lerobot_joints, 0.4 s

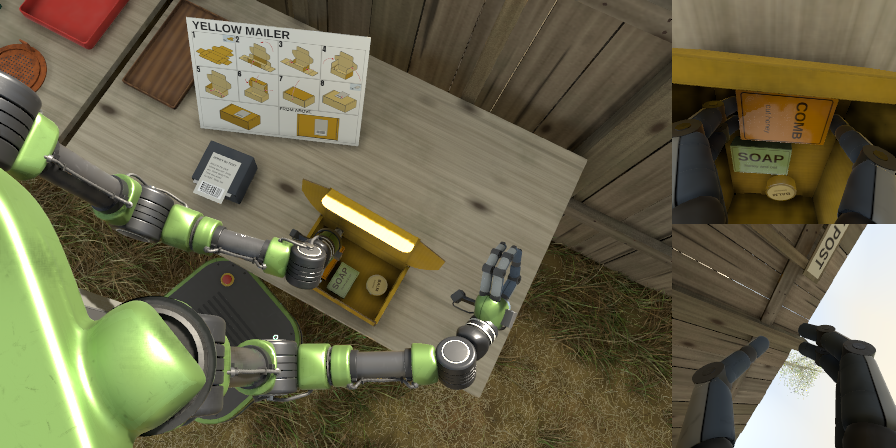R joints 40 6 95 58 -53 -98, 624 -419 1154, 85 46 27, -47 42 78, 32, tips 0 -25 145, 12 24 147, -12 23 146. L joints -58 11 80 -39 -81 -101, 386 -141 870, 0 0 -100, 95 30 0, 95, tips 0 57 145, 12 -54 147, -12 -54 147. Torso joints 749. Base. Camera 221 -359 2179, 18 20 -96, 75 -66 0
{"right_j1.pos": 40.2, "right_j2.pos": 5.8, "right_j3.pos": 95.3, "right_j4.pos": 58.4, "right_j5.pos": -53.0, "right_j6.pos": -97.7, "right_grip.pos": 25, "right_thumb_x.pos": 0.0, "right_thumb_y.pos": -25.3, "right_thumb_z.pos": 144.9, "right_index_x.pos": 11.5, "right_index_y.pos": 24.1, "right_index_z.pos": 146.7, "right_middle_x.pos": -11.5, "right_middle_y.pos": 23.4, "right_middle_z.pos": 146.2, "left_j1.pos": -58.3, "left_j2.pos": 10.7, "left_j3.pos": 79.6, "left_j4.pos": -39.3, "left_j5.pos": -81.1, "left_j6.pos": -101.0, "left_grip.pos": 75, "left_thumb_x.pos": 0.0, "left_thumb_y.pos": 57.4, "left_thumb_z.pos": 145.1, "left_index_x.pos": 11.5, "left_index_y.pos": -54.3, "left_index_z.pos": 146.6, "left_middle_x.pos": -11.5, "left_middle_y.pos": -54.2, "left_middle_z.pos": 146.8, "t1.pos": 748.7, "forward.pos": 0.0, "left.pos": 0.0, "turn_left.pos": 0.0}

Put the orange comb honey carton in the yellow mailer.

{"right_j1.pos": 40.2, "right_j2.pos": 5.8, "right_j3.pos": 95.3, "right_j4.pos": 58.4, "right_j5.pos": -53.0, "right_j6.pos": -97.7, "right_grip.pos": 25, "right_thumb_x.pos": 0.0, "right_thumb_y.pos": -25.2, "right_thumb_z.pos": 145.0, "right_index_x.pos": 11.5, "right_index_y.pos": 24.2, "right_index_z.pos": 146.6, "right_middle_x.pos": -11.5, "right_middle_y.pos": 23.5, "right_middle_z.pos": 146.1, "left_j1.pos": -58.3, "left_j2.pos": 10.8, "left_j3.pos": 79.9, "left_j4.pos": -39.3, "left_j5.pos": -81.4, "left_j6.pos": -101.2, "left_grip.pos": 80, "left_thumb_x.pos": 0.0, "left_thumb_y.pos": 60.4, "left_thumb_z.pos": 145.1, "left_index_x.pos": 11.5, "left_index_y.pos": -57.4, "left_index_z.pos": 146.7, "left_middle_x.pos": -11.5, "left_middle_y.pos": -58.7, "left_middle_z.pos": 146.9, "t1.pos": 748.7, "forward.pos": -0.1, "left.pos": -0.3, "turn_left.pos": 0.0}
